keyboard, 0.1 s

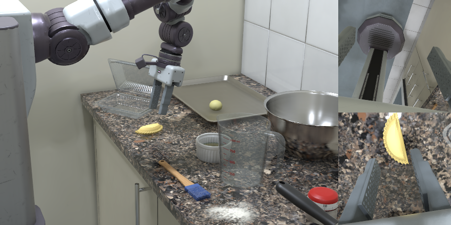R -30 563 1474, -22 97 -13, -53 -1 85, 42. L -568 359 1549, 0 100 0, 92 0 39, 104. Camera 622, 0 36 93, 100 -1 0

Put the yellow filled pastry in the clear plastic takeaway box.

R> a5 f9 s3
